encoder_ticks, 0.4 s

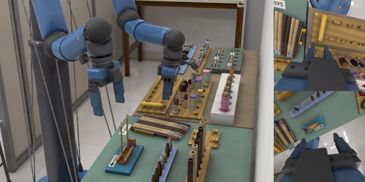R joints 23 19 99 3 -112 -22, 520 -390 200, 12 0 -99, 0 -100 0, 94. L joints -23 16 78 5 -100 -139, 475 29 67, -11 -4 -99, -30 95 0, 33. Torso joints 832. Base. Camera 1201 -1242 704, -52 76 -39, 83 56 -2
2308,2259,3178,2078,779,1800,94,1786,2233,2940,2101,913,465,33,832,0,0,2048

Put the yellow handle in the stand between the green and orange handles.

2308,2259,3178,2078,779,1800,94,1786,2234,2929,2100,924,465,33,832,0,0,2048
